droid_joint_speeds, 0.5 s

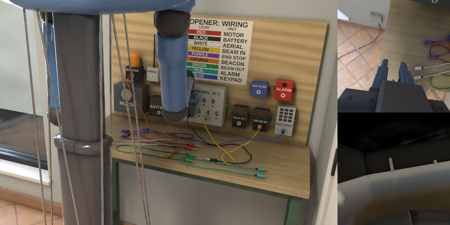R joints -10 14 92 -4 -83 10, 600 -137 107, 40 0 -92, -1 -100 -1, 24. L joints 26 -16 140 10 -103 -21, 367 312 185, 39 0 -92, 0 -100 0, 26. Torso joints 778. Base. Camera -986 -597 699, 89 32 -34, 35 -94 3

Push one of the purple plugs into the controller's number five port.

[-0.02, -0.16, 0.40, 0.03, -0.24, -0.08, 0.72, 0.00, 0.00, 0.00, 0.00, 0.00, 0.00, 0.73, 0.000, 0.000, 0.000, 0.000]
